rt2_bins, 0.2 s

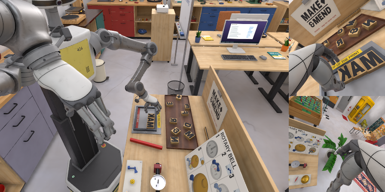R 596 -314 1484, 0 0 -100, 100 0 0, 104, tips 9 -10 133, 25 112 135, 7 113 135, -11 113 131. L 419 305 917, 0 0 -100, -85 -53 0, 61, tips 12 -12 134, 26 -89 135, 7 -89 135, -11 -45 64. Base. Camera 852 -476 1776, -42 66 -62, 84 54 0

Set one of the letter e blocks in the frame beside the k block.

0 128 128 128 128 128 128 0 128 128 128 128 128 128 128 128 128 128 128 128 143 146 139 128 128 159 78 128 129 128 128 126 128 128 126 128 128 129 131 128 128 128
